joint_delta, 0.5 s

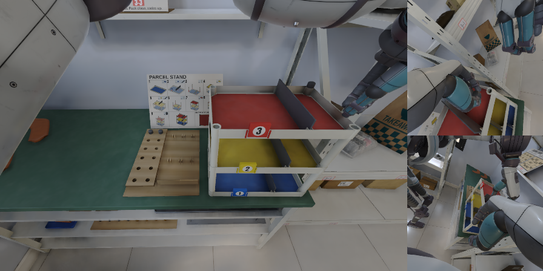R joints 7 74 59 113 122 -107 -41, 402 -528 402, 0 0 -100, 34 94 0, 33, tips 21 31 153, 29 85 155, 6 85 154. L joints 141 -3 -88 100 78 -74 60, 530 -361 399, 12 11 -99, -69 72 0, 11, tips 21 -41 153, 35 -72 155, 9 -72 154. Torso joints 451. Base. Head -1 42. Camera 214 -2 594, 74 -1 -67, -2 -100 0

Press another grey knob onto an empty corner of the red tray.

R500499500500500501500500i500500499 L498458495476486499519489t505472490i495519492m499512495 B500500500 E501500
